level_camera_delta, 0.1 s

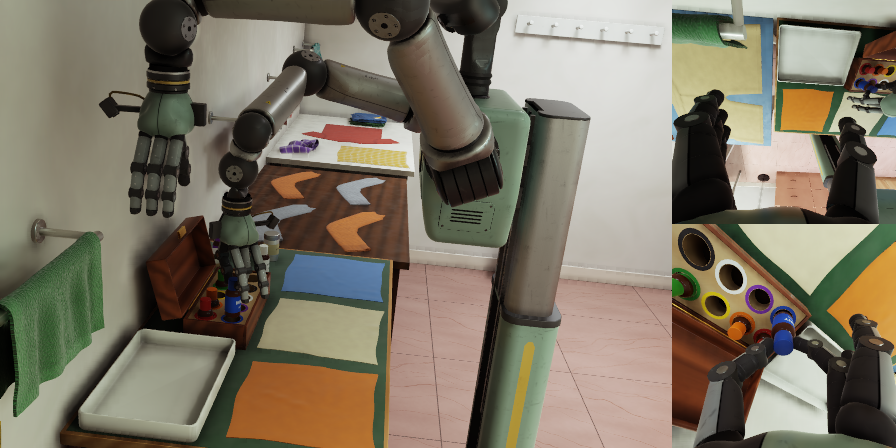R -163 593 1310, -1 100 -1, 64 0 -77, 17, tips 0 -19 145, 23 79 145, 0 16 146, -23 78 145. L -223 310 989, 0 100 0, 9 0 100, 126, tips 0 76 145, 23 -74 147, 0 -74 147, -23 -74 147. Base. Camera 733, 3 33 94, 100 -8 0

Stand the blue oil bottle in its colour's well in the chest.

R499501500499500499485t500512496i500500500m500481492r500500500 L500500500500500500500 B500500500
